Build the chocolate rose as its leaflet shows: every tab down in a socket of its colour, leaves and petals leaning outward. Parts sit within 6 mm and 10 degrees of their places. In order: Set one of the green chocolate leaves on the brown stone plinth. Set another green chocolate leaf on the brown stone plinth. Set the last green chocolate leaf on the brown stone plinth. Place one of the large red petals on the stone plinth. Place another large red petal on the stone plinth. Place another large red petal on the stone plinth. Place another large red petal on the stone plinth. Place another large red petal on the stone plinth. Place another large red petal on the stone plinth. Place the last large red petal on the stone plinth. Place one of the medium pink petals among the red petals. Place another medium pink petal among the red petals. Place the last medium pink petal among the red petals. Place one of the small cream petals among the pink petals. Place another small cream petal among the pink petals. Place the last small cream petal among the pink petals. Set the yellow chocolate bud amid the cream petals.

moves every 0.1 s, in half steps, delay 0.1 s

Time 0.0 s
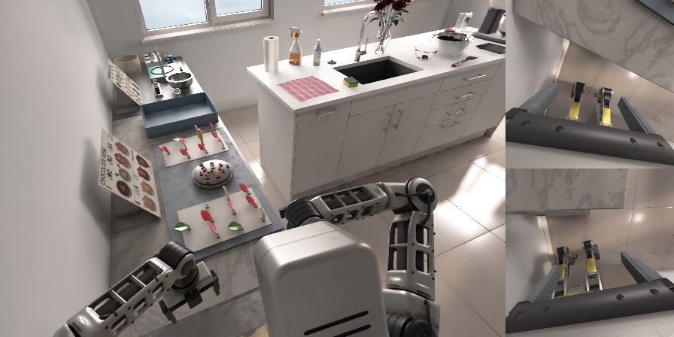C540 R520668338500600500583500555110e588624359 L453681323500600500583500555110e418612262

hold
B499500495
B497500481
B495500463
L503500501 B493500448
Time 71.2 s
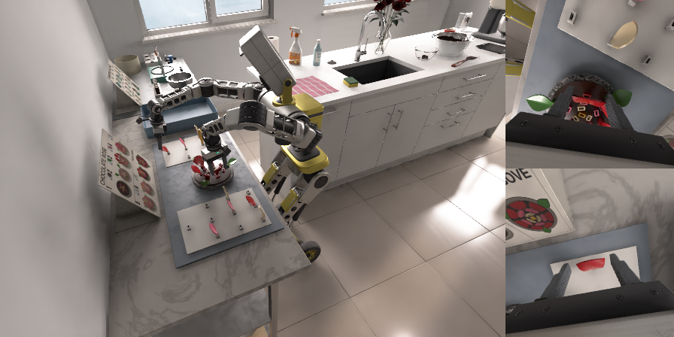C540 R363706544484598493463500593072e431648590 L451703481504600496418501443058e493610441

R500526500 L500508500
R502534499 L500510500
R502528499 L500514500
R500518500 L500514500e495500509
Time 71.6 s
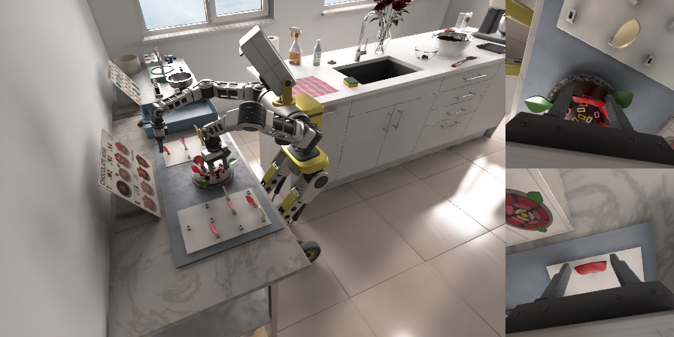C540 R363712544484598493463500593072e431650589 L451705481504600496418501443058e493611441

L500512500e496498510
L500510500
hold
hold
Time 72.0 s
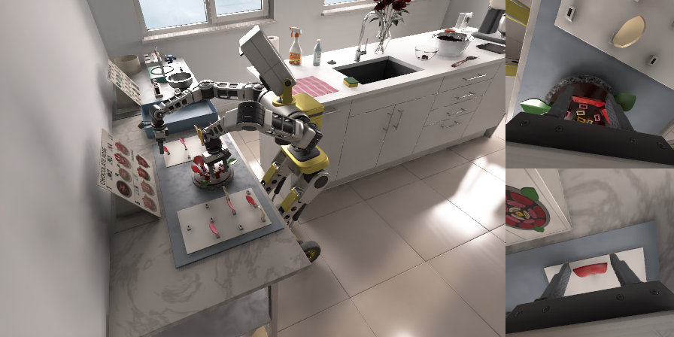C540 R363713544484598493463500593072e431651589 L451707481504600496418501443058e492611442

hold
R500500500500500500483
hold
hold
hold
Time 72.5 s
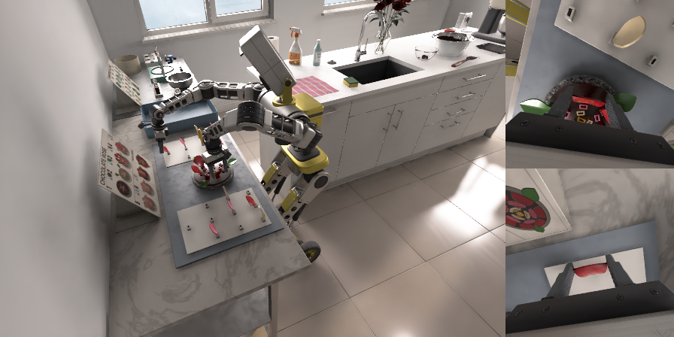C540 R363713544484598493463500593058e431651589 L451707481504600496418501443058e492611442

R500498500
R500492500500500500496
R499484498
R499478498
R500480500
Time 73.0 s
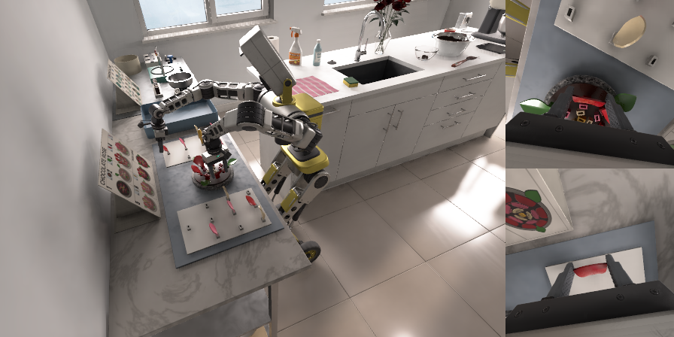C540 R363712544484598493463500593058e431650589 L451707481504600496418501443058e492611442

R500488500
R498494501
hold
hold
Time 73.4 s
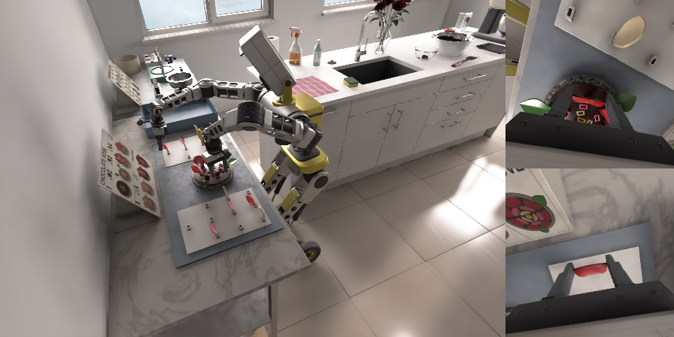C540 R363709544484598493463500593058e431649589 L451707481504600496418501443058e492611442

hold
L500500500500500500510
L500500500500500500506
hold
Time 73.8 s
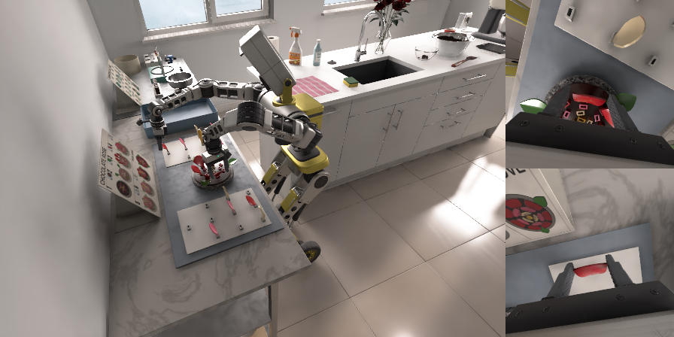C540 R363708544484598493463500593058e431649589 L451707481504600496418501443067e492611442

hold
R504494498500502500500 L502494499500504500500
R510480498499508498500 L504482494500508500500
R524456495498520496500 L514470486500518500500
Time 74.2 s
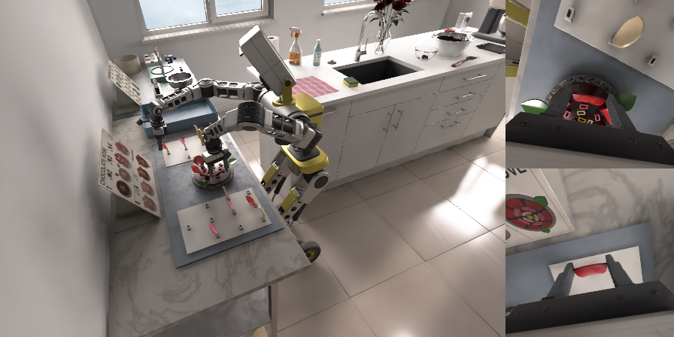C540 R364708544484598494464500593058e431649589 L451707481504600496417501444064e492611442

R540432488498534494500 L522462476502534499500
R561426481498550490500e511454517 L534468462504550498504
R579442476497566488500 L543484447504566498500
R592466471499578487500 L551496440504578498500e556508431
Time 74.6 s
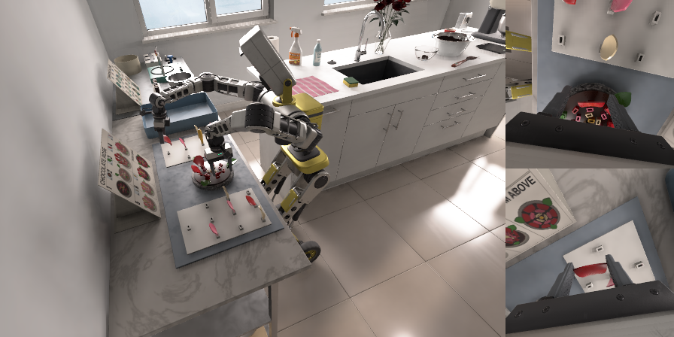C540 R374694541487599496493503600058e432642593 L457700474503600497404502471068e499609434

R598486470499586487500 L555500438504582498500e563524422
R602496469501588487500 L556500438504584500504e569542415
R602500469502588488500 L556502436503586501500
R604500468505586491500 L556502436502586499500e579552428
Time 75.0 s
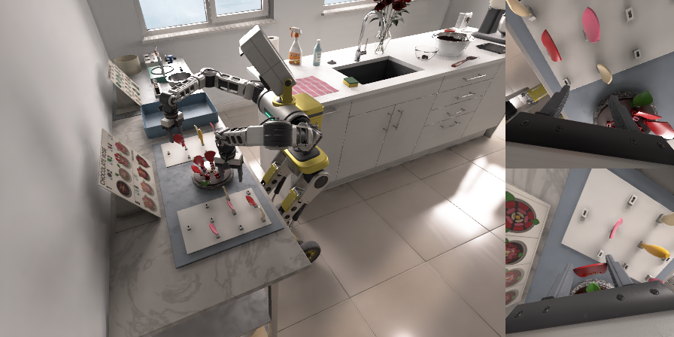C540 R395691534495600502553501585058e434637595 L468700461501600499405502531072e512614417

R604502468505588491500 L556500436502586499500e584558437
R602502469506588493500 L551500440502580499500
R602500469508588494500 L545500447500570500500
R602500469511588495500e500474470 L535500459500556500500e563544474
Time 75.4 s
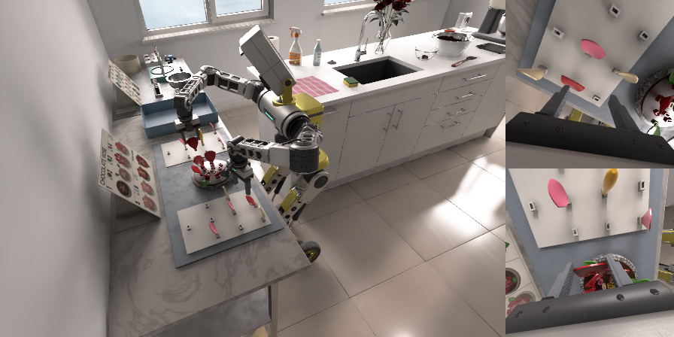C540 R416691527502600507593496535058e434634593 L479700448500600500440500580072e530625403

R602500469512588497500e502470462 L525500470500538500500e544540482
R599500468514586498500e501474461 L516500480500522500500
R596502471514584498500e503474455 L508500492500510500500
R586510473515576500500
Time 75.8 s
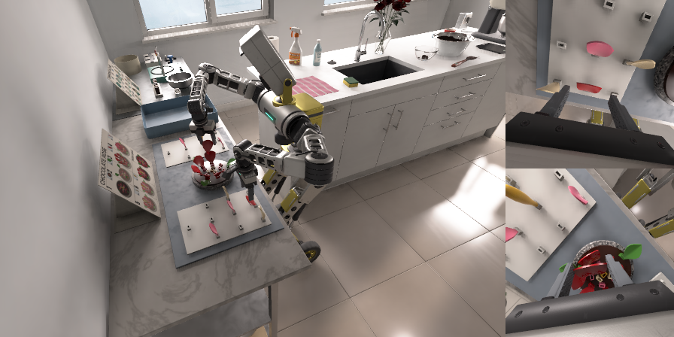C540 R438691520510599513596494472058e434628586 L484700442500600500462500593072e541633399

R571524479513562501500
R552540485509546501500
R532550489504530500500
R517544493503516501500
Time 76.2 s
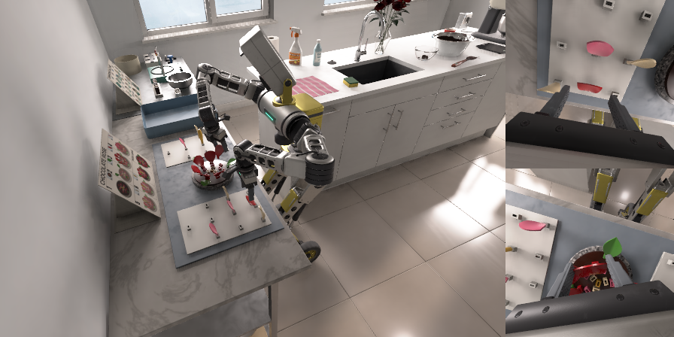C540 R452697516515597516576499435058e434626577 L484700442500600500463500593072e542634399

R507528497
R502514499
hold
R498502501
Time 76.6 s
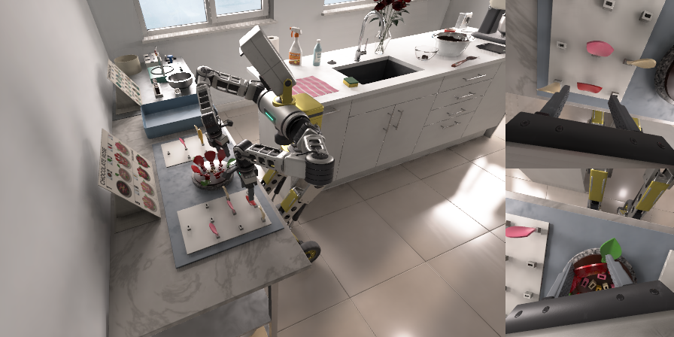C540 R453703515516597516573499432058e433628574 L484700442500600500462500593072e541633399

hold
hold
L500506500499500498500
R498504501502498499500 L497514499
R498508501 L497530499
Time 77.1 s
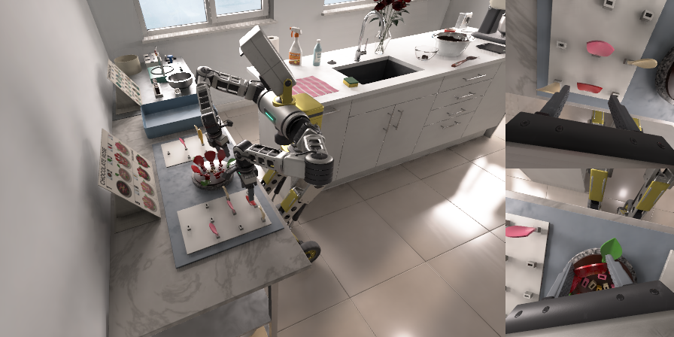C540 R453703515516597516573499432058e433628574 L484701442501600500462500593072e541633399

R500510500500500500500 L500544500
R500512500 L500550500
R500514500 L500546500
R500514500 L500534500
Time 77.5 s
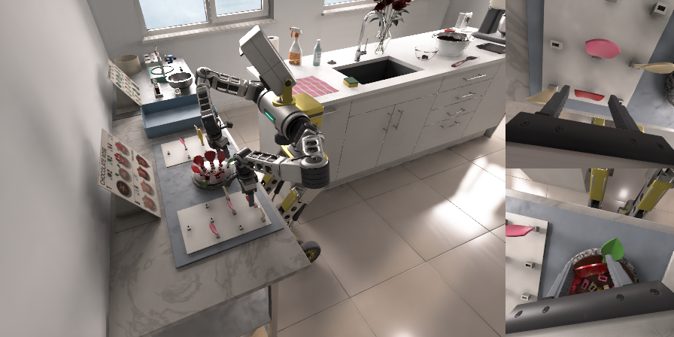C540 R453706515516597516574499432058e433629574 L484710442501600500462500593072e539636399

R500510500 L500520500e495516498
R500506500 L500508500498500501500e498516496
Le501508497
hold
